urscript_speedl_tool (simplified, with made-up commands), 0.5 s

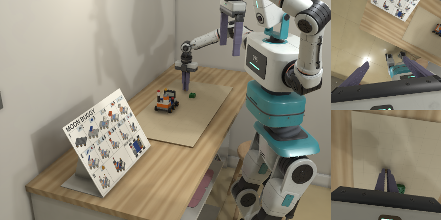R 123 893 2242, 0 100 0, 92 0 -40, 8. L 229 393 1387, 0 100 0, -19 0 98, 128. Base. Camera 923, 0 42 91, 100 0 0

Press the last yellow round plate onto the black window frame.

right: speedl(in_tool([-0.219, 0.016, -0.117, 0.00, 0.00, 0.00]), a=5)
right: rq_move(244)
left: speedl(in_tool([0.000, 0.000, 0.000, 0.00, 0.00, 0.00]), a=5)
left: rq_move(0)
set_base([0.000, 0.000, 0.000])
